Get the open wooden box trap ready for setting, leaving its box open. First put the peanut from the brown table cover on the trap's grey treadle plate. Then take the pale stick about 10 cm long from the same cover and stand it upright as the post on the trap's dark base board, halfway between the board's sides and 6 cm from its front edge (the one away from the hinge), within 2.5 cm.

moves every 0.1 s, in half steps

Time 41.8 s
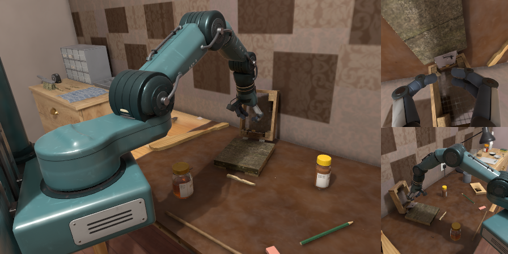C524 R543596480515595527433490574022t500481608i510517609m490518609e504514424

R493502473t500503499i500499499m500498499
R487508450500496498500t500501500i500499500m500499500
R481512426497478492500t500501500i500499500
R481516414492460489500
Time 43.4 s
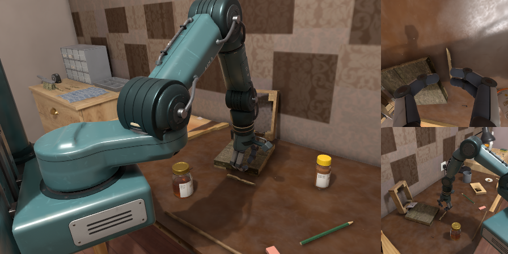C524 R532616433508599511431514429017t500484608i510515609m490515609e510508404

R497552484494474499500e513546504
R498542490498492498500e507536507
R497522496
hold
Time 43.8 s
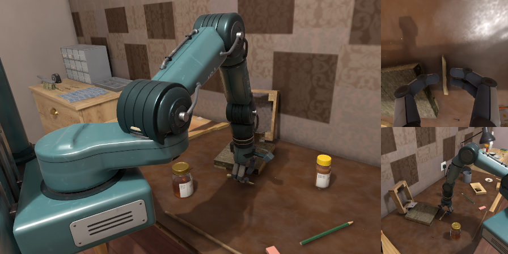C524 R531623432508599509437512424017t500484608i510515609m490515609e512516405

hold
R500498498
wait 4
R500498500
hold
hold
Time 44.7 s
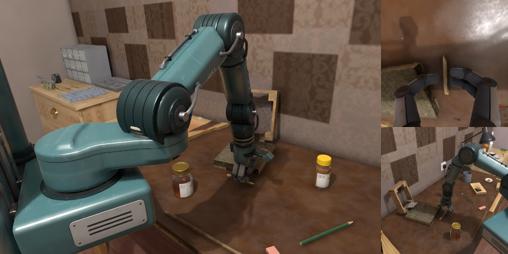C524 R532623432508599509437512424017t500484608i510515609m490515609e512516405

hold
R500502498
R498506500500500502500
R496508503
R498508502500502500500
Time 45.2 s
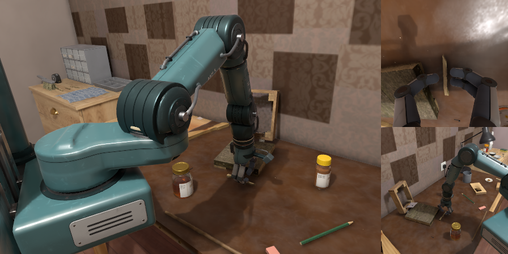C524 R531625432507599509437512424017t500484608i510515609m490515609e512517405

R498508500
R498508500
R500508498
R500510498
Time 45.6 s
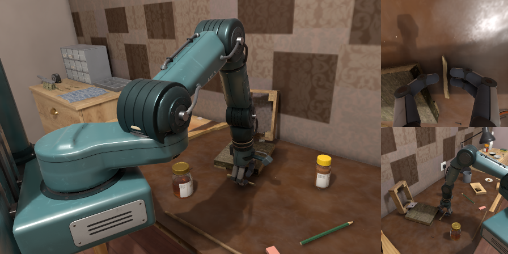C524 R531627433508599509436512424017t500484608i510515609m490515609e512519406

R500510498
R500508498
R498508498
R498510498
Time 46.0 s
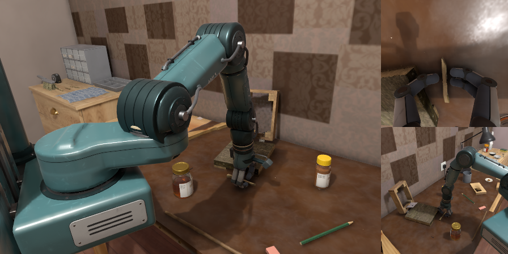C524 R531629433508599509436512424017t500484608i510515609m490515609e512521407

R500510498
R500498500
Ri500501502
Rm500501501
